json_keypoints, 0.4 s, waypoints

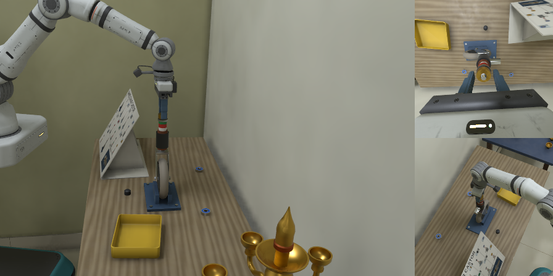R 674 -5 324, 1 0 -100, -30 95 0, 43. Camera 893 -1371 767, -4 93 -36, 100 7 6
{"arm": {"points": [672.6, -5.2, 443.8, 683.7, -34.8, 323.8, 664.6, 24.9, 323.8]}}

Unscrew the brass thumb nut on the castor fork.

{"arm": {"points": [673.2, -4.9, 442.5, 656.0, -30.8, 322.5, 692.1, 20.5, 322.6]}}
